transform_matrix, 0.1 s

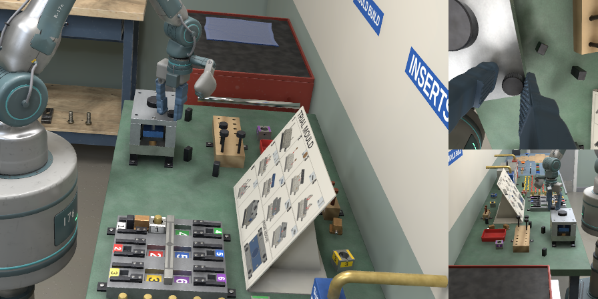R 334 364 154, 0 0 -100, 97 -26 0, 32. Base. Camera 658 -1260 967, -10 87 -48, 98 17 11
matrix: 0.257 0.967 0.000 0.334 0.967 -0.257 0.003 0.364 0.003 -0.001 -1.000 0.154; gripper: 0.032
base: 0.000 0.000 0.000

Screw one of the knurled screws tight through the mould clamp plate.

matrix: -0.038 0.999 0.007 0.337 0.999 0.038 0.001 0.368 0.001 0.007 -1.000 0.155
